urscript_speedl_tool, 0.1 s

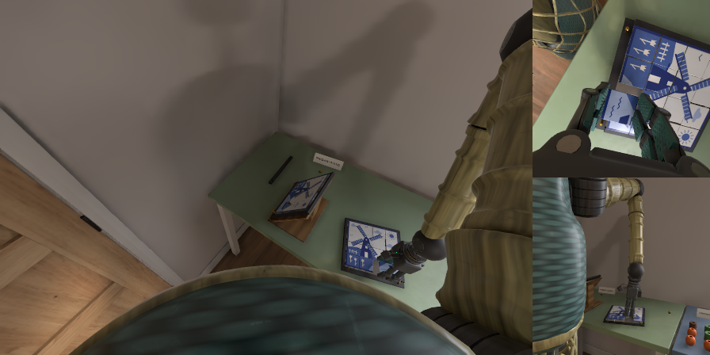R 430 816 253, -11 99 3, 29 0 96, 49. Camera 883, 0 77 64, 100 0 0

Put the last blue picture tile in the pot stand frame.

speedl(in_tool([-0.003, 0.000, 0.013, 0.00, 0.00, 0.00]), a=5)
rq_move(156)
